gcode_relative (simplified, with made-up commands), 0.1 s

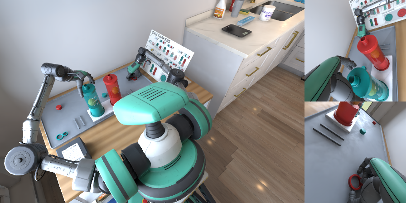R 700 -245 1, -1 0 -100, 12 99 0, 30, tips 16 16 107, 16 78 107, 7 43 74, -10 41 66, -22 39 59. L 568 115 223, 0 0 -100, -63 78 0, 90, tips 15 6 124, 24 -99 126, 7 -99 125, -10 -41 65, -21 -39 59. Base. Camera -116 193 786, 53 -39 -75, -61 -79 -2

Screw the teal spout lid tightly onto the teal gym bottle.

T1 G91 G1 X0.0 Y0.0 Z0.0 A0.0 B0.0 C0.0 S30.2
T2 G91 G1 X-0.9 Y-0.2 Z-0.1 A0.3 B0.1 C11.2 S90.8
T2 M100 (ring) -0.2 0.9 1.0
